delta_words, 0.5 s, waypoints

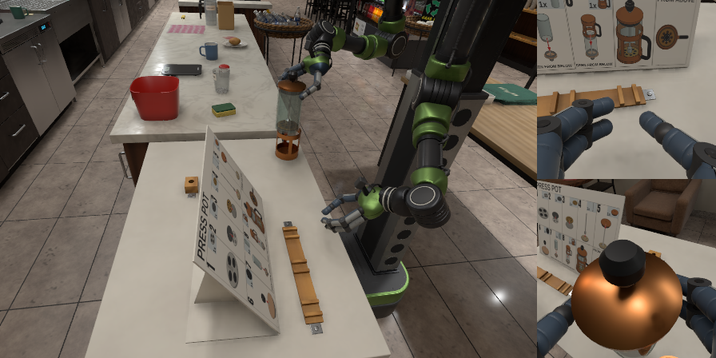R 92 350 886, -63 53 -57, -67 0 74, 73, tips 0 -45 145, 12 45 147, -12 46 147. L 185 550 552, -82 57 7, 9 0 100, 24, tips 0 21 146, 12 -20 147, -12 -20 146. Base. Camera 642, 3 62 79, 100 -5 0

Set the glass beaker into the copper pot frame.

R left 52 down 41 away 33 cw 18 close 15t500521497i500483498m500481498 L open 1t500500500i500500500m500500500 B500500500
